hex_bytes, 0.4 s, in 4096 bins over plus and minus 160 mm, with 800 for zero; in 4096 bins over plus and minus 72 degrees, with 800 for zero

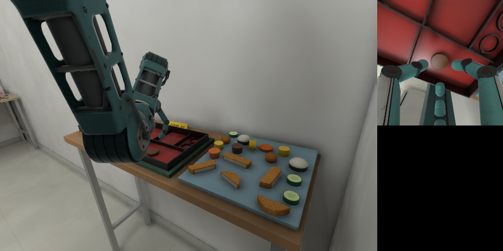R -152 277 599, 0 100 1, 76 0 -65, 49, tips 0 -33 153, 28 16 152, -28 16 152. Base. Camera 345, -3 38 92, 100 9 0

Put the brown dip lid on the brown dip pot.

7DF7F187B8017FB742AA0800800800800800800800800800800800800
